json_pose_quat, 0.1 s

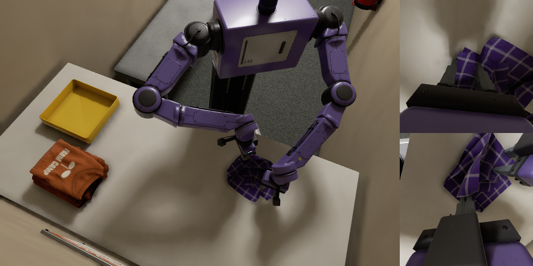R 409 -114 90, 14 15 -98, 99 7 15, 2. L 542 -42 15, -1 -2 -100, -57 -82 2, 41. Base. Camera 812 -414 1093, -47 12 -87, 21 98 2
{"right": {"position": [0.409, -0.114, 0.090], "rotation": [0.002, 0.672, 0.733, 0.103], "gripper": 0.002}, "left": {"position": [0.542, -0.042, 0.015], "rotation": [0.012, 0.954, -0.299, -0.004], "gripper": 0.041}, "base": [0.000, 0.000, 0.000]}

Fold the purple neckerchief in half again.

{"right": {"gripper": 0.005}, "left": {"position": [0.542, -0.042, 0.013], "rotation": [0.011, 0.954, -0.299, -0.003], "gripper": 0.035}}
